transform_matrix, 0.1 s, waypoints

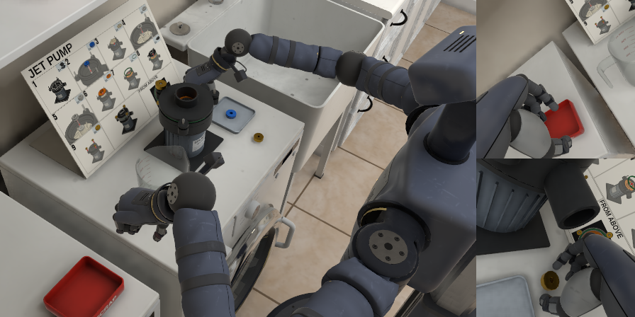R 668 -198 16, 0 0 -100, 71 71 0, 24, tips 14 20 124, 15 74 126, 7 43 70, -10 40 61, -22 40 55. L 465 321 215, 0 0 -100, -100 0 0, 25, tips 15 -19 125, 15 -75 125, 6 -43 74, -10 -40 66, -22 -39 59. Base. Camera 118 760 1059, 26 -61 -75, -87 -49 11
right matrix: -0.709 0.705 0.001 0.668 0.705 0.709 0.000 -0.198 -0.001 0.001 -1.000 0.016; gripper: 0.024; thumb: 0.014 0.020 0.124; index: 0.015 0.074 0.126; middle: 0.007 0.043 0.070; ring: -0.010 0.040 0.061; little: -0.022 0.040 0.055
left matrix: 0.000 -1.000 0.000 0.465 -1.000 0.000 0.000 0.321 0.000 0.000 -1.000 0.215; gripper: 0.025; thumb: 0.015 -0.019 0.125; index: 0.015 -0.075 0.125; middle: 0.006 -0.043 0.074; ring: -0.010 -0.040 0.066; little: -0.022 -0.039 0.059
base: 0.000 0.000 0.000

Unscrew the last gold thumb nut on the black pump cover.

right matrix: -0.703 0.711 0.000 0.668 0.711 0.703 -0.002 -0.199 -0.002 -0.002 -1.000 0.016; thumb: 0.015 0.020 0.124; index: 0.015 0.075 0.126; middle: 0.006 0.043 0.074; ring: -0.010 0.040 0.062; little: -0.021 0.039 0.059
left matrix: 0.001 -1.000 0.000 0.464 -1.000 -0.001 -0.001 0.320 0.001 0.000 -1.000 0.215; thumb: 0.014 -0.019 0.124; index: 0.016 -0.075 0.125; middle: 0.006 -0.043 0.075; little: -0.021 -0.039 0.060
